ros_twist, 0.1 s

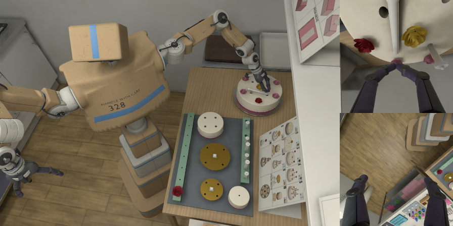R 307 -431 486, 0 0 -100, 0 100 0, 126, tips 0 -74 146, 0 74 147. L 223 753 145, 45 33 -83, -59 81 0, 0, tips 0 7 146, 0 -7 146. Base. Camera 863 -104 1322, -55 20 -81, 48 87 -11

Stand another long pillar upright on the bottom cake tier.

right_twist: {linear: {x: 0.000, y: 0.000, z: 0.000}, angular: {x: 0.00, y: 0.00, z: 0.00}}
right_gripper: {position: 0.126}
right_thumb: {thumb_x: 0.000, thumb_y: 0.000, thumb_z: 0.000}
right_index: {index_x: 0.000, index_y: 0.000, index_z: 0.000}
left_twist: {linear: {x: -0.007, y: -0.003, z: 0.046}, angular: {x: 0.15, y: 0.09, z: -0.27}}
left_gripper: {position: 0.038}
left_thumb: {thumb_x: 0.000, thumb_y: 0.055, thumb_z: 0.004}
left_index: {index_x: 0.000, index_y: -0.058, index_z: 0.002}
cmd_vel: {linear: {x: 0.000, y: 0.000}, angular: {z: 0.00}}
